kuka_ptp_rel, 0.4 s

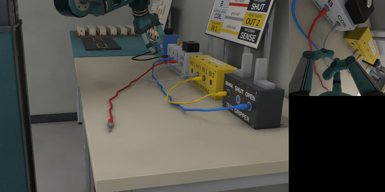R joints -33 -3 109 13 -81 99, 408 164 930, 47 -22 -85, 20 -91 35, 23, tips 0 -17 145, -19 -11 99, -17 10 152. Torso joints 821. Base. Camera 65 -1067 1145, 21 93 -29, 98 -22 1

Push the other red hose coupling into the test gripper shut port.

PTP_REL {A1 14.24, A2 -7.45, A3 8.35, A4 3.09, A5 -3.95, A6 0.30}
